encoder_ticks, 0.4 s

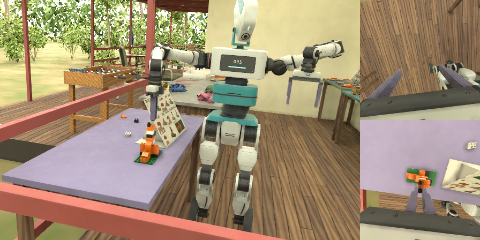R joints 102 40 -116 60 -72 79 106, 585 -359 218, 0 0 -100, -100 -1 0, 14. L joints -3 113 12 124 114 -84 36, 329 362 326, 0 0 -100, 0 -100 0, 128. Torso joints 398. Base. Camera 1999 101 618, -94 -21 -26, -24 97 7
3210,2498,726,2730,1225,2951,3252,14,2011,3338,2189,3462,3347,1093,2460,128,398,0,0,2048

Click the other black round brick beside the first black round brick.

3206,2496,726,2724,1223,2948,3248,0,2010,3338,2190,3461,3347,1093,2460,128,398,0,0,2048
